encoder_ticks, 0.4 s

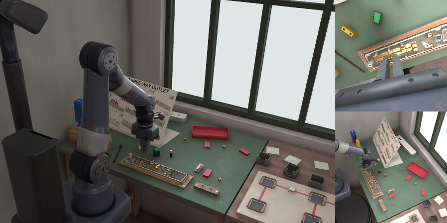R joints 5 16 115 -1 49 0, 366 -30 81, 0 -1 -100, -8 -100 1, 10. Torso joints 484. Base. Camera -666 -685 882, 79 42 -45, 48 -87 3
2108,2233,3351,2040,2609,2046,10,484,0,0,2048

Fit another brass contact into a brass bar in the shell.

2021,2221,3396,2051,2576,2082,0,484,0,0,2048
